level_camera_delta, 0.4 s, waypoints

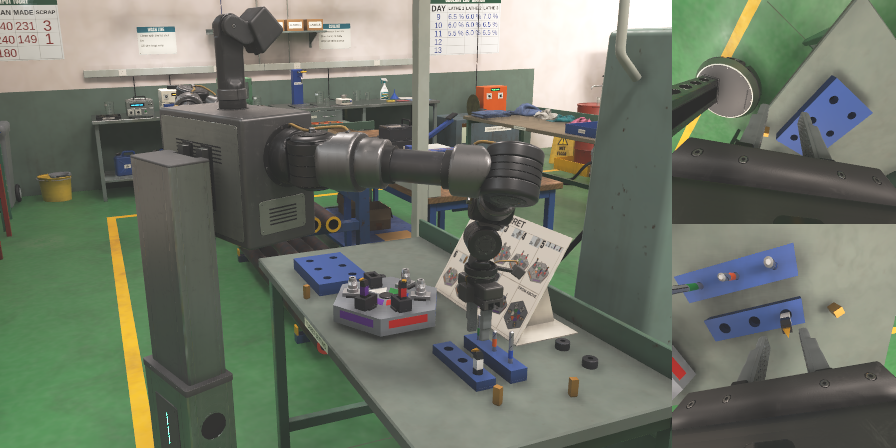R 298 625 1327, -1 100 0, 35 0 -94, 40. L -227 518 1988, 0 100 0, 70 0 71, 40. Base. Camera 751, -1 27 96, 100 2 0

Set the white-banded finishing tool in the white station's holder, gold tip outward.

R502560496500501499500 L500501501500500500500 B500500500
